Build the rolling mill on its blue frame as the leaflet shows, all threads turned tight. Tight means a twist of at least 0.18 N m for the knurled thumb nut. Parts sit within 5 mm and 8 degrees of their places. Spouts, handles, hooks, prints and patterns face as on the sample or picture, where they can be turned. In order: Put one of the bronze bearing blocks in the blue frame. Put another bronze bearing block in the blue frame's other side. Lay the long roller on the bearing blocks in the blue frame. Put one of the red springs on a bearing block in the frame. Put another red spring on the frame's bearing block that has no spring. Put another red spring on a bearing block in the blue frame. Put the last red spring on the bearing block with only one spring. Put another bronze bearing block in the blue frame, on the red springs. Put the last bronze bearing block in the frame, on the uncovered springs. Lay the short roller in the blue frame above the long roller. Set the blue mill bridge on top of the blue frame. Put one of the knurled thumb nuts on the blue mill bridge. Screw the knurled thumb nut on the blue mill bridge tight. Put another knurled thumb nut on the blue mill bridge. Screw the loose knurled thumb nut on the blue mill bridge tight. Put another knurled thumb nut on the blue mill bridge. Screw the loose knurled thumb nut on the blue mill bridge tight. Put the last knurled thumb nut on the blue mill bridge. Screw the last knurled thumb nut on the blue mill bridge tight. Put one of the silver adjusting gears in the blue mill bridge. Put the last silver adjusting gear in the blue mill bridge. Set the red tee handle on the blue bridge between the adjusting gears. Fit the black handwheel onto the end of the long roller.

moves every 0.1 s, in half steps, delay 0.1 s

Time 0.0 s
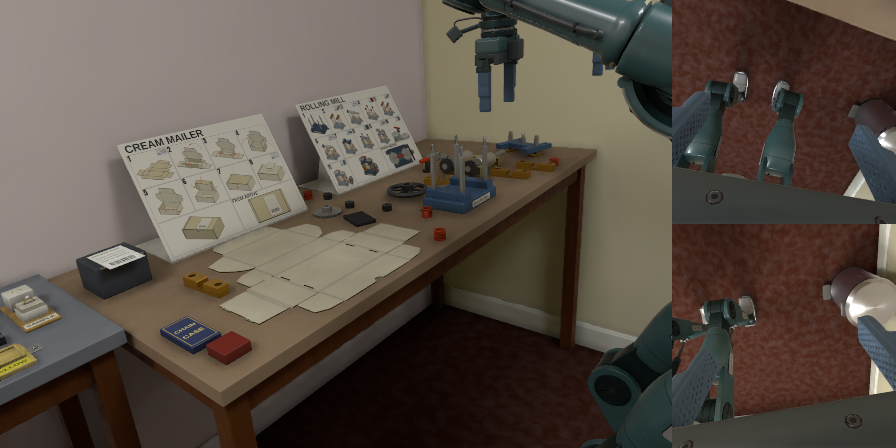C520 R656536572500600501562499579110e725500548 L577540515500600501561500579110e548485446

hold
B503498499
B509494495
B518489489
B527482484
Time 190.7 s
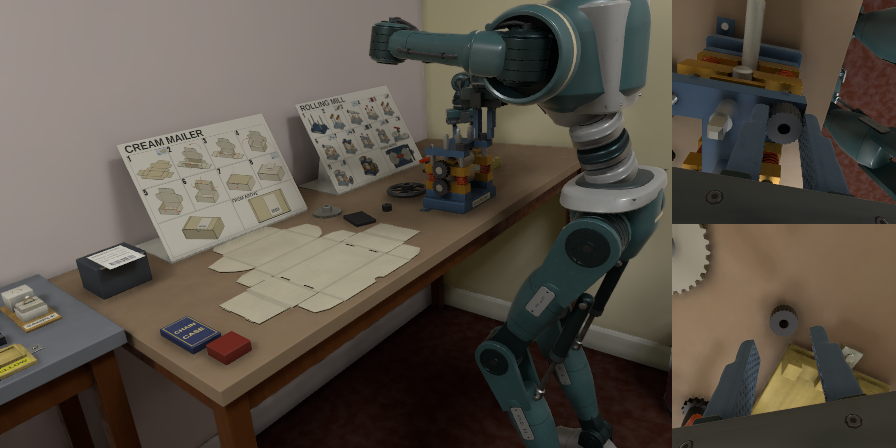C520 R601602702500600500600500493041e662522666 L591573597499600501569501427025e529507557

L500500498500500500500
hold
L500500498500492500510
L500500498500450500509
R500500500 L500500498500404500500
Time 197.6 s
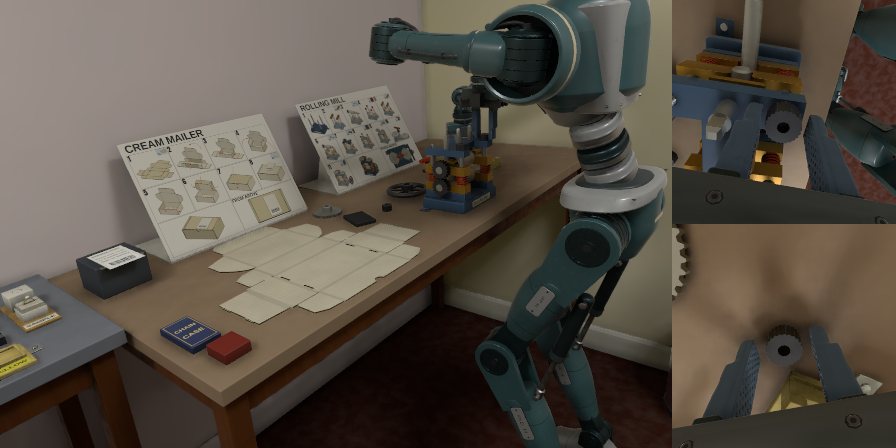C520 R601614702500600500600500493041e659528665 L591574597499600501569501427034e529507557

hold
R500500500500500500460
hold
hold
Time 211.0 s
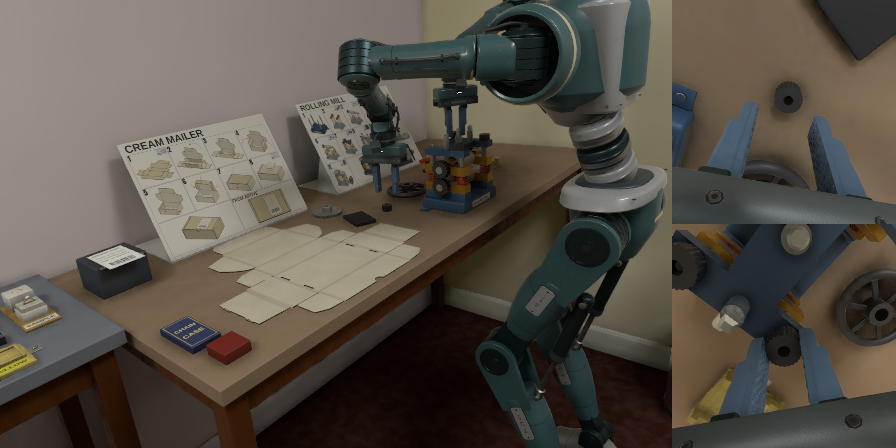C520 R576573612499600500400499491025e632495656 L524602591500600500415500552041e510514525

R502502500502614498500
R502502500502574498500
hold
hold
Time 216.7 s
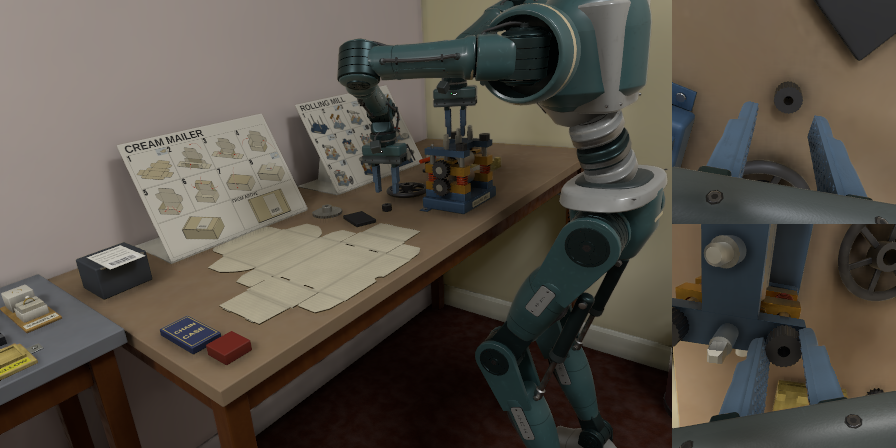C520 R576573612499600501413499549025e631492655 L524602591500600500415500552041e510515525

hold
R500500500502500498500
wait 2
R502500500502450498510
R502500500502400498508
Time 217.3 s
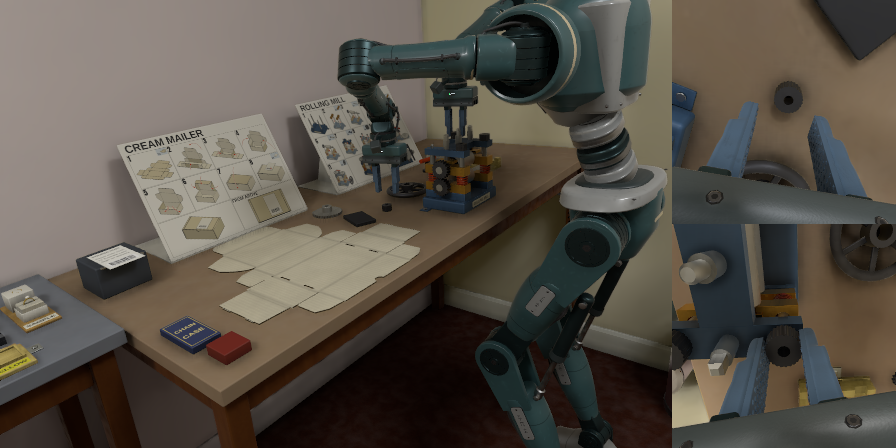C520 R576573612499600501416499554025e631492655 L524602591500600500415500552041e510514525

R502500500502380498500
R498500500502378498500e499512504
R498500500500378498500
R500500500500376498500
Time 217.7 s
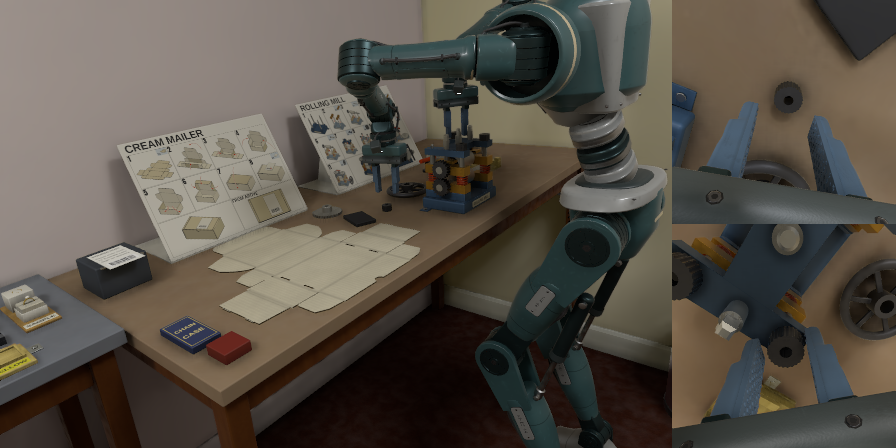C520 R576573612500600501406500466033e631496656 L524602591500600500415500552041e510514525

R500500500500378500500e500508502
R500500500500378500500
R500500500500378498500
R500500500500376498500
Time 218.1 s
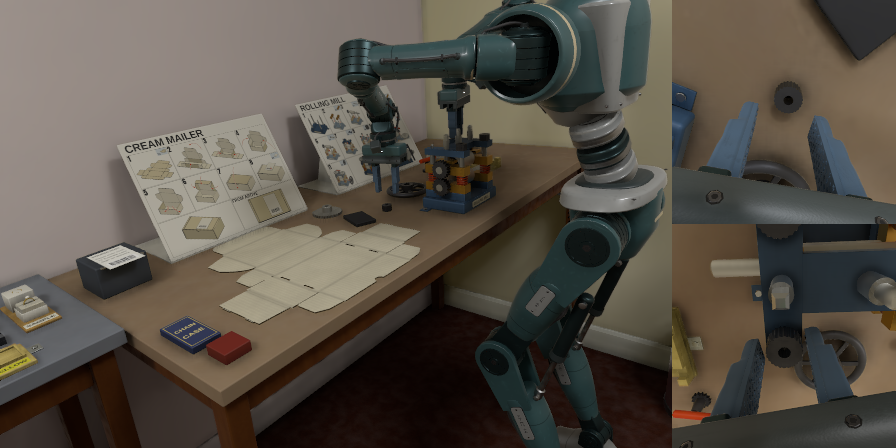C520 R576573612499600501457501410033e632498656 L524602591500600500415500552041e510514525

R500500500500378500500
R500500500500378500500e503508504
R500500500500378498500
R500500500500378498500
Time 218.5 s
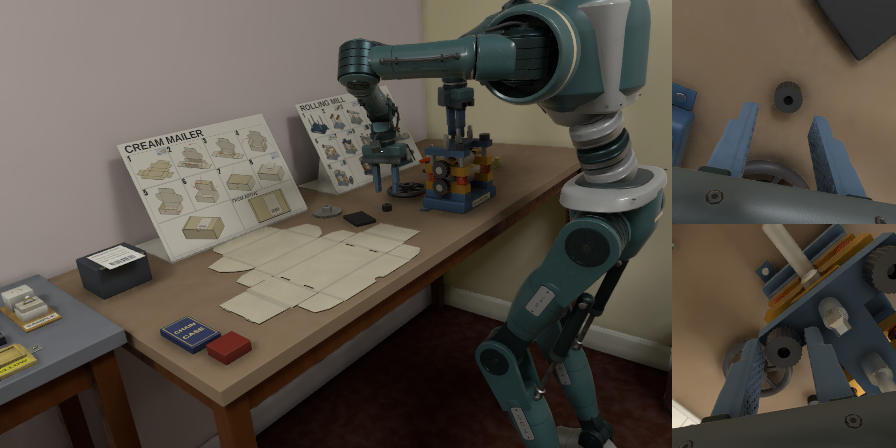C520 R576573612499600502545502410033e632501657 L524602591500600500415500552041e510514525

R500500500498378498500e502506502
R500500500498376498500
R500500500500376500500
R500500500500378500500
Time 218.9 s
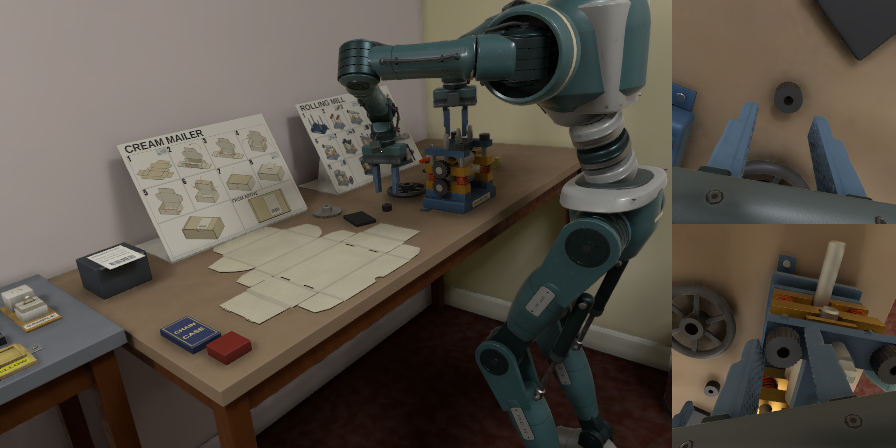C520 R576573612500600501599500490033e632503658 L524602591500600500415500552041e510515525

R500500500500378500500e500508502
R500500500500378498500
R500500500500376498500
R500502500500376498500e500502500
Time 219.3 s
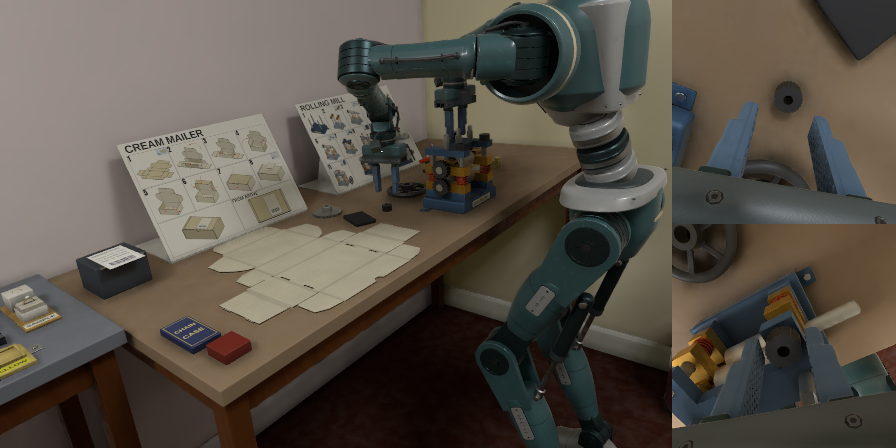C520 R576573612499600501578500563033e632504658 L524602591500600500415500552041e510514525

R500500500500378500500
R500498498500394500467
R500500500500476500500
R500502500500566500500
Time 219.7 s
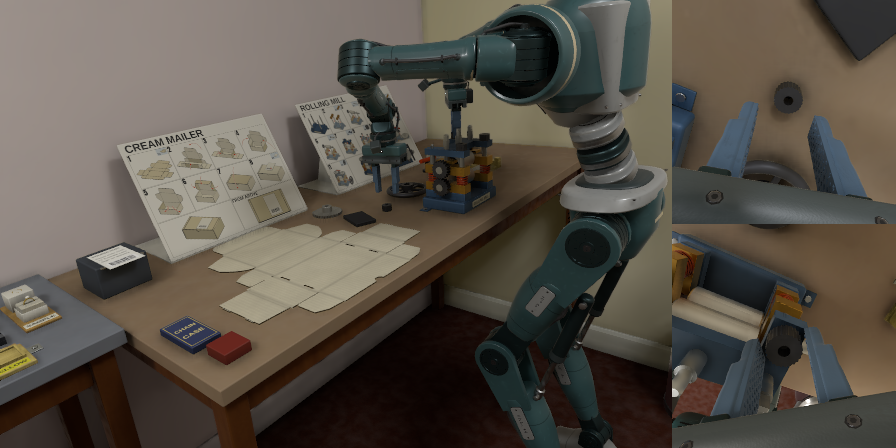C520 R576573611499600501503499600033e632506659 L524602591500600500415500552041e510515525

R500502500500612500500e498494498
R500502500500622500500
R500502500500622502500
R500502500500624502500e500490498
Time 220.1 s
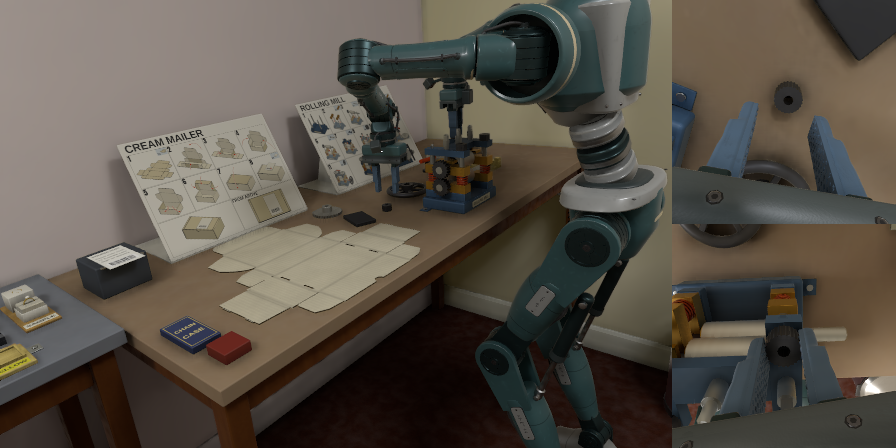C520 R576573612500600501571499570025e632505658 L524602591500600500415500552041e510514525

R500502500500622502500
R500502500500622502500
R500502500502622502500e500490498
R500502500502624502500
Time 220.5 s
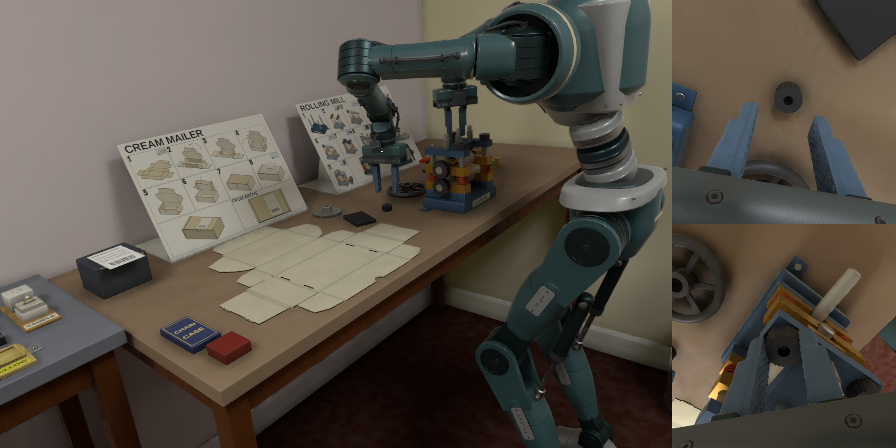C520 R576573611500600500600500500025e632503658 L524602591500600500415500552041e510514525

R502502500502624502500
R502502500502622502500e499486496
R502502500504622501500
R502502500504622501500
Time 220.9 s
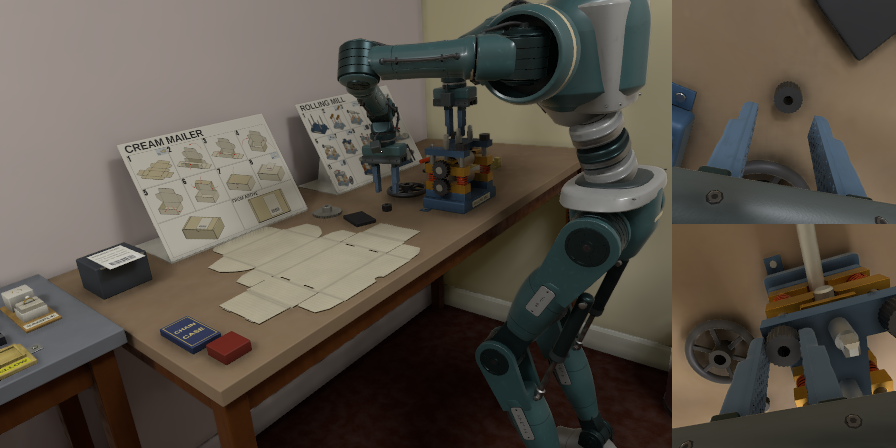C520 R576573611500600500563500422025e632501658 L524602591500600500415500552041e510515525

R502502500504622499500
R502502500504622499500
R502502500504622499500e495480493
R502502500504622499500
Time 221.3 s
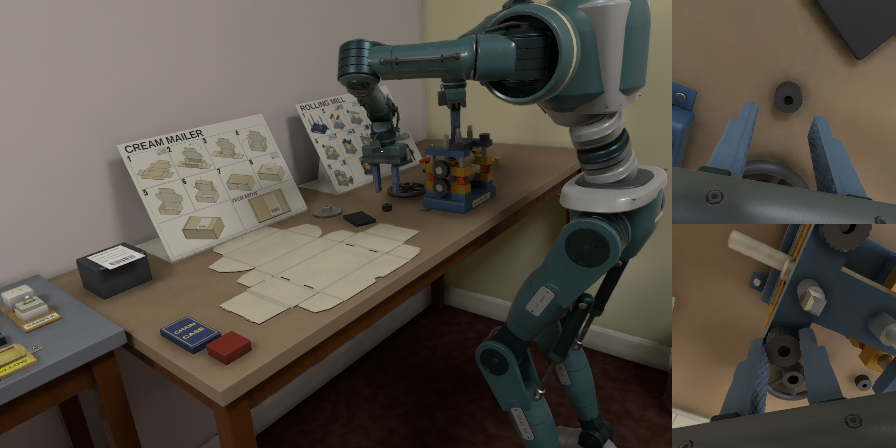C520 R576573612499600500467499406025e632499657 L524602591500600500415500552041e510515525

R502502500504622499500
R502502500504622497500
R502502500504622497500
R502502500502622498500e493480491
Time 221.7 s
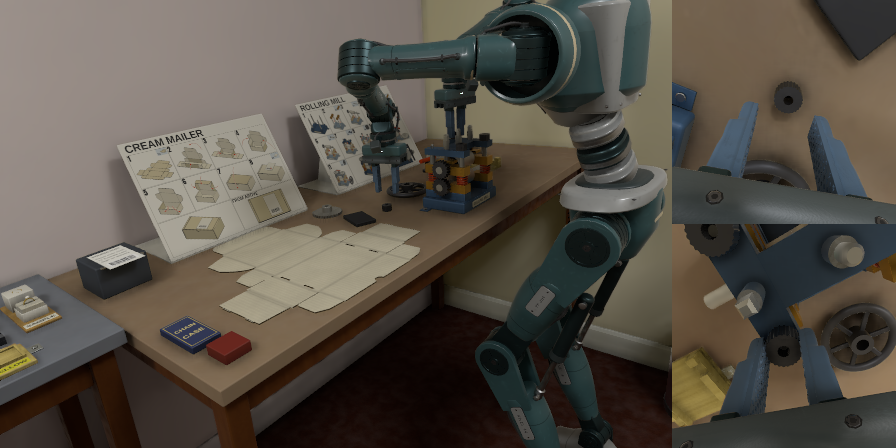C520 R576573612499600500406499467025e632496656 L524602591500600500415500552041e510515525

R502502500502620498500
R502502500502614498500
R502502500502574498500
hold
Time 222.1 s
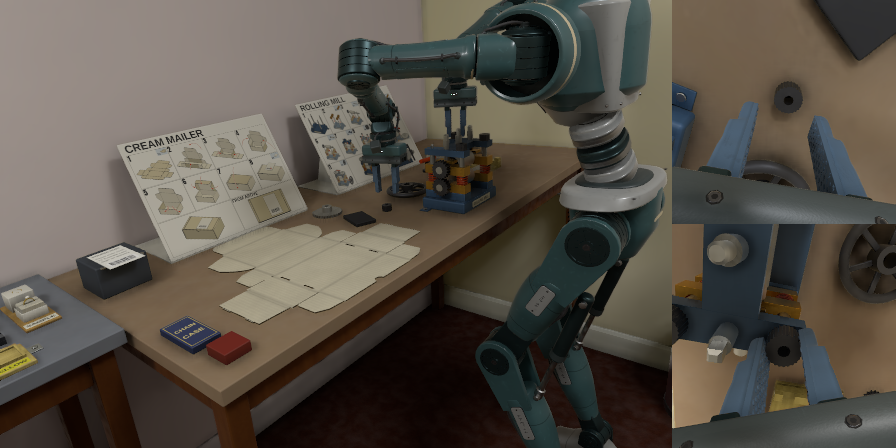C520 R576573612499600501412499547025e631493655 L524602591500600500415500552041e510514525

hold
hold
R500500500
R500498500500502498510
R500498500500502498509
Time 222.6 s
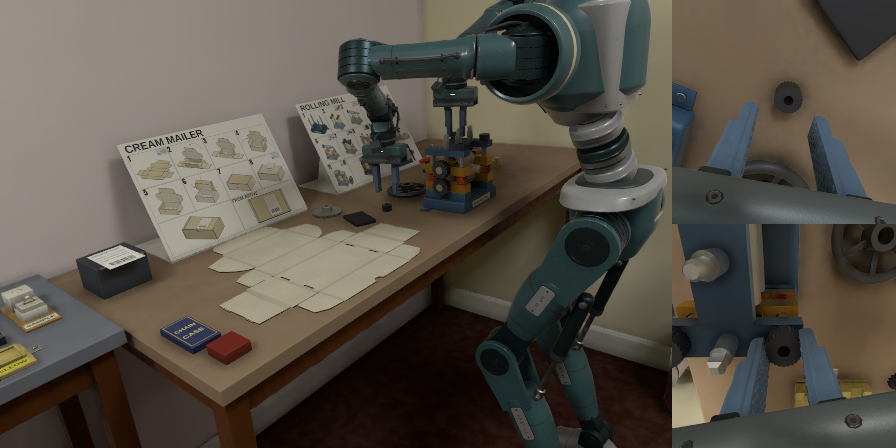C520 R576573612499600501414499551025e631493655 L524602591500600500415500552041e510514525

hold
R500500500
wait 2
L498512500
L494526501500498500500
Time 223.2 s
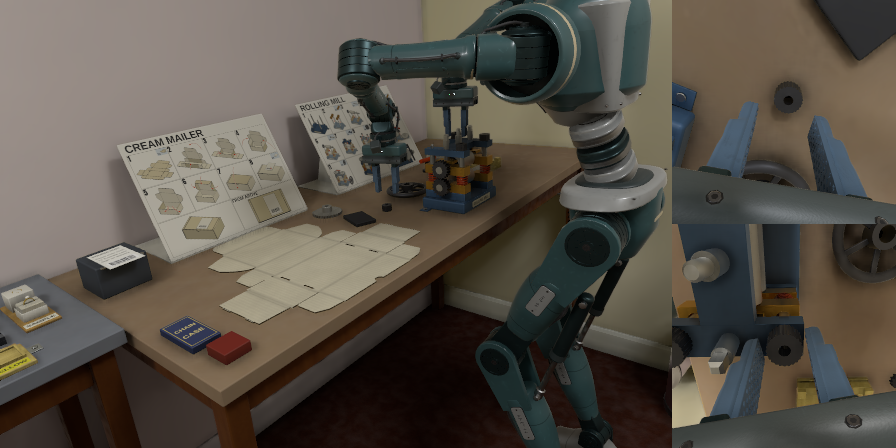C520 R576573612500600501414499551034e631493655 L524602591500600500415500552041e510515525

L494542499
L496548499
L498544500
L500530500
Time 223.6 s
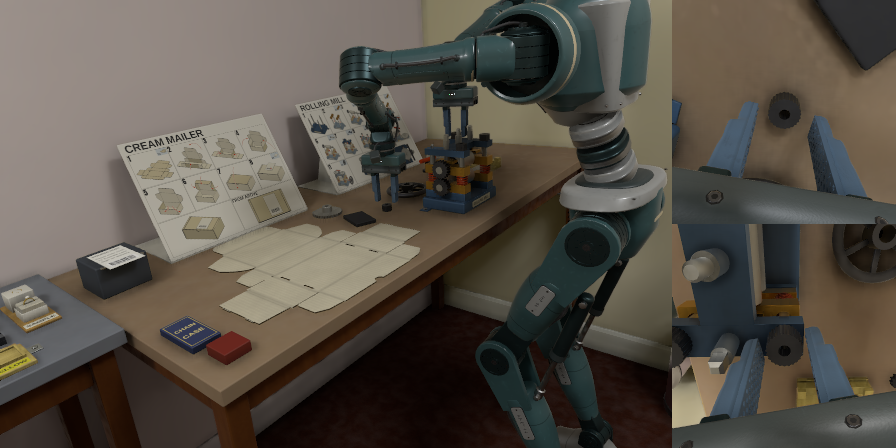C520 R576573612500600501414499551034e631493655 L523610591500600500414500551041e511519526

L500516500
hold
hold
L500498500500500500460
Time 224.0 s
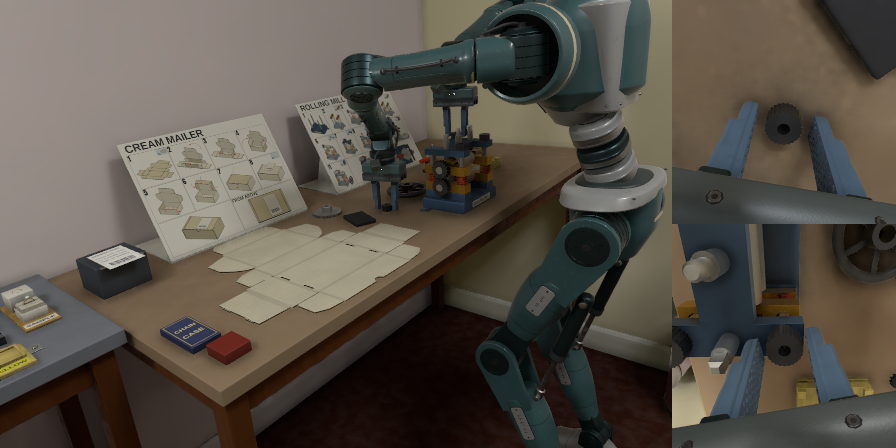C520 R576573612500600501414499551034e631493655 L522614591500600500414500551041e511521527

hold
L500500500
hold
hold
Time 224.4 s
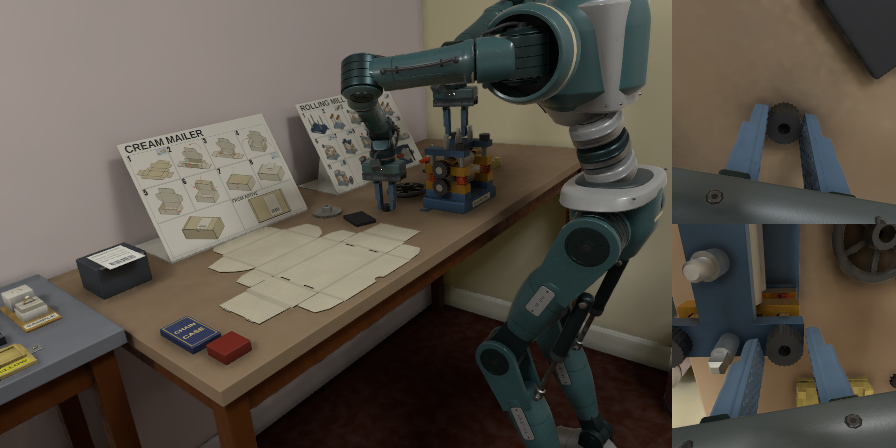C520 R576573612500600501414499551034e631493655 L522614591500600500414500551025e511521527

hold
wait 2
R500488500 L500488500
R500472500 L500470500
R500446502e508490499 L500440502502498500500e496462488
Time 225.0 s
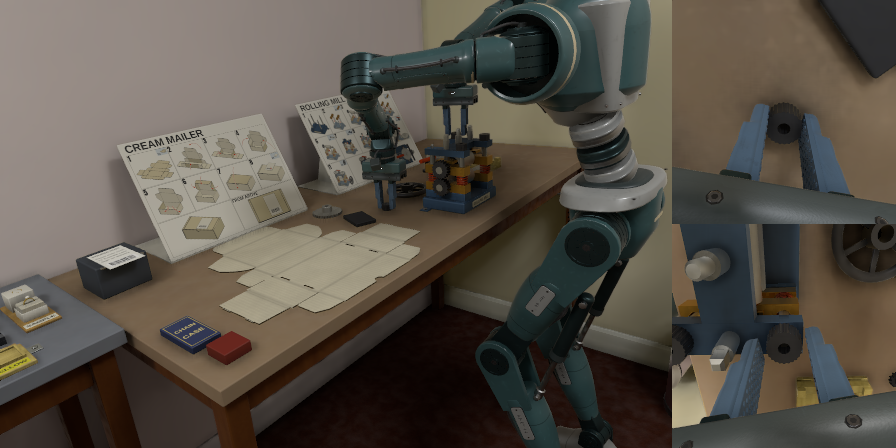C520 R576571612500600501414499551034e632491655 L523611591500600500414500551025e511520526

R502432512502498500512e521468495 L502416502500494500500e496448484
R504446540506492499500 L508398501500482498500e497444478
R506472566508486499500 L514396498500468498500e499446478
R507502590510482499500 L522406499498446500500e504446489
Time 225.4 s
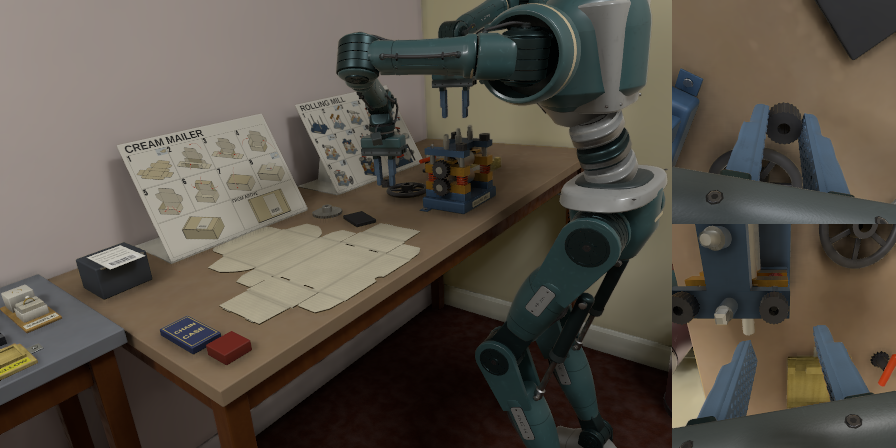C520 R576560617500600504412498548046e636487654 L524594591500600501410500543025e510511523

R507526604512478498500 L532426499498430500500
R508538608512478498500 L536450501498420500500
R507536606512478498500 L536466501498418500500
R507538606514476498500 L538474498498416500500
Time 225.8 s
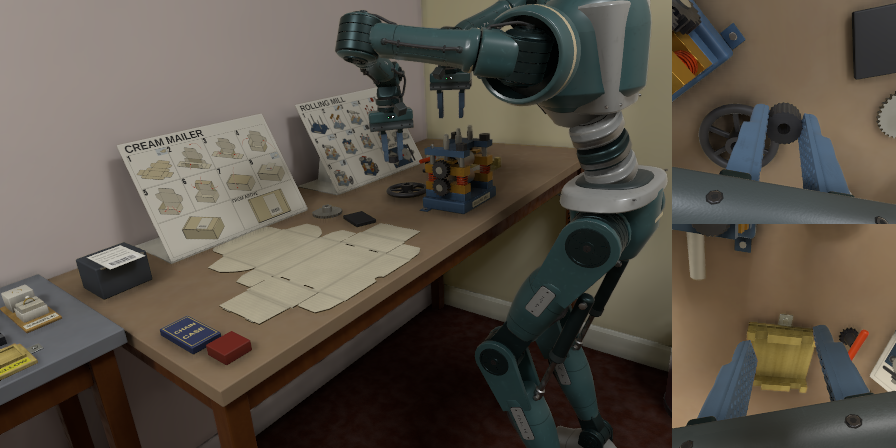C520 R578566642500599512405496532046e646493660 L532579590500600500401500485025e512501522

R507536606514476498500 L536474499500416500500
R505538606514478498500e522518511 L536474499500414500500e509472509
R506536608512478498500e518518510 L536474501500414500500e512468510
R505536606512478498500e518522510 L536476501500416500500e512470512
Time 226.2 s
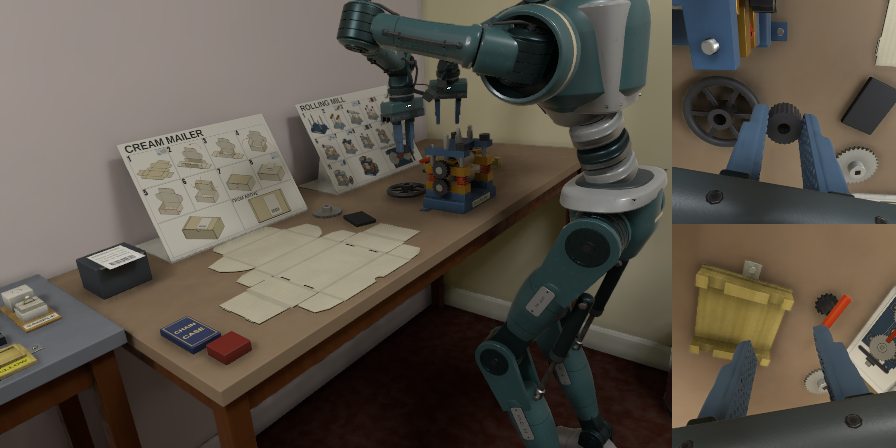C520 R579573661499598521402496517046e650496662 L538574590500600500423500436025e513497523

R507536606514478500500e515524508 L538476498500416500500e512472510
R505536604514478500500 L536474499500416500500e514470510
R505536606514478498500 L538474498498414498500e516468512
R505536606512476498500 L536474501498414498500
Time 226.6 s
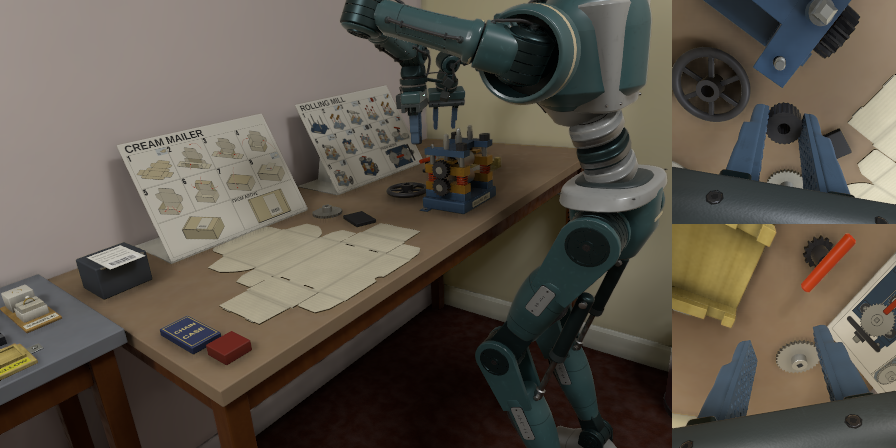C520 R581582687496595530400497498046e653503664 L547568590500600501482501402025e516488526

R505536606512476500500 L536476499500416500500
R505536606514478500500 L532476499500424500500
R503536603514478500500 L528480498500434500500
R501542589512480500500 L520486499500452500500
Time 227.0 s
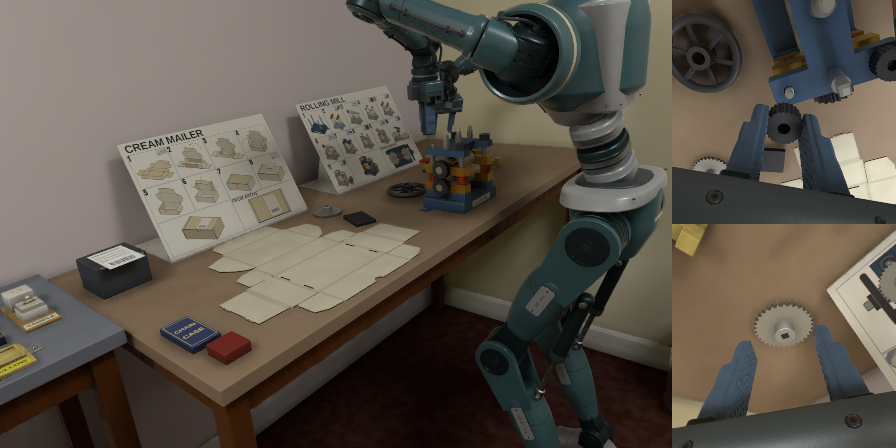C520 R583590710492592538402499481046e652510665 L554563590500600501537501407025e520482528

R500546571508484499500 L512492500500470500500
R498542541 L506496501498486500500
R496532515502496502500
R498518500 L500498500500500500500
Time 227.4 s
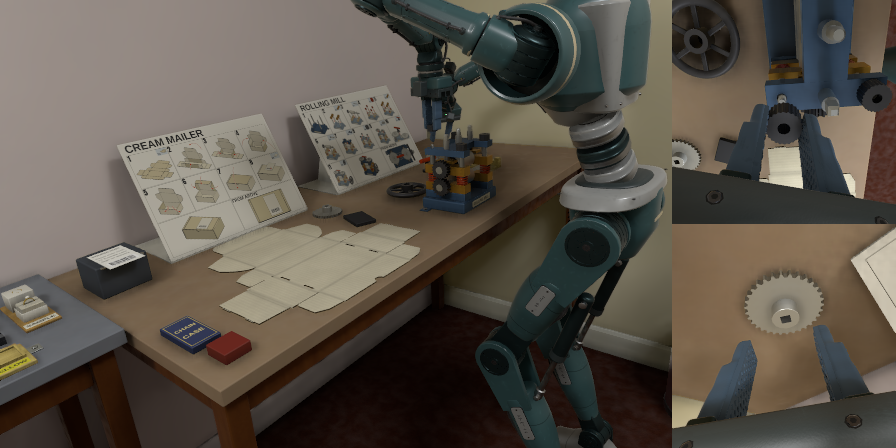C520 R583598720490591540403501474046e649516665 L556562590500600500549500413025e521480529

hold
hold
R498500500
hold
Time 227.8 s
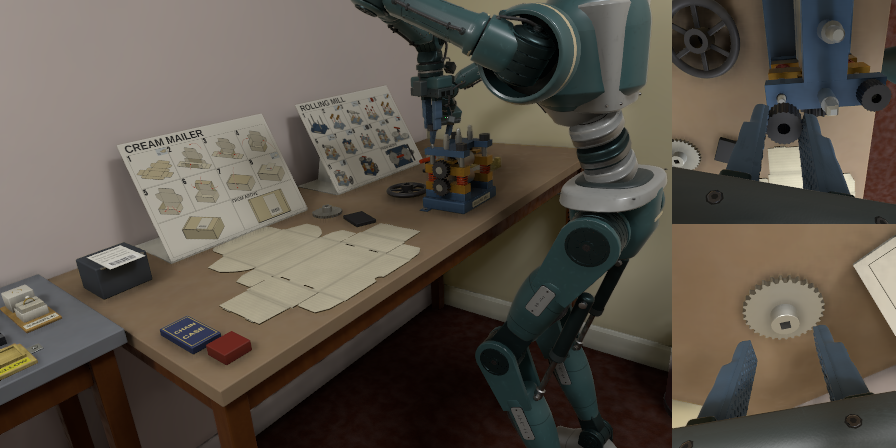C520 R583599720489591541404500473046e648517665 L556562590500600501549501413025e521480529

hold
L498512498
L498526498502500500500
L496538499
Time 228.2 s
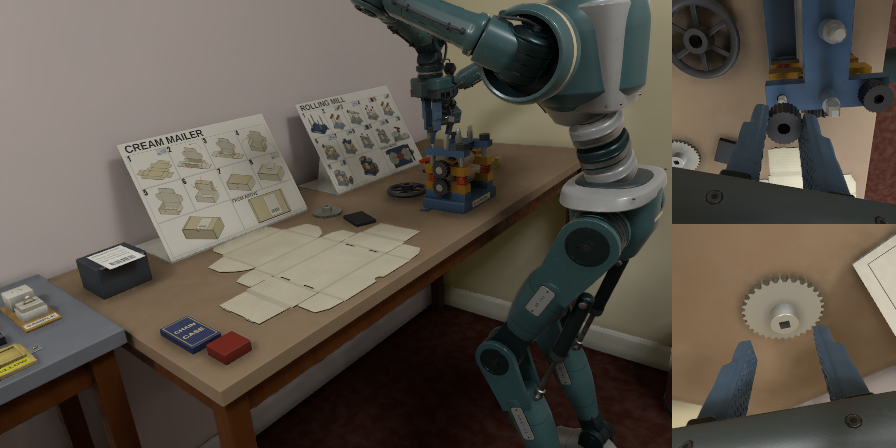C520 R583599720489591541404500474046e648517664 L556564590500600501549501413025e521481529

L496540499
L498532500
L500522500
L502514500
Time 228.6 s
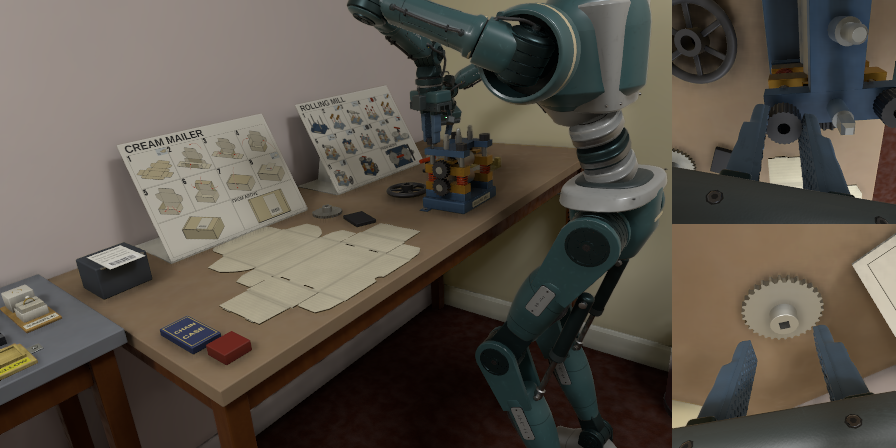C520 R583599720489591541404500474046e648517664 L555572590500600501549501413025e520485531

L502510500
hold
L500504498
L500504498500500500500
hold
L500504498500508500500
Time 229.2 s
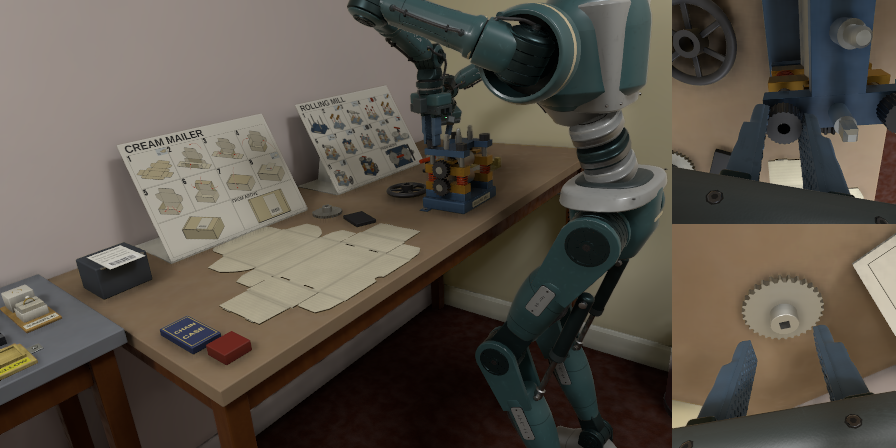C520 R583599720489591541404500474046e648517664 L555572590500600502549502413025e520485532

L500504498500548500500
L500504498500590500500e494514499
L500504500500612502500
L500504500500618502500
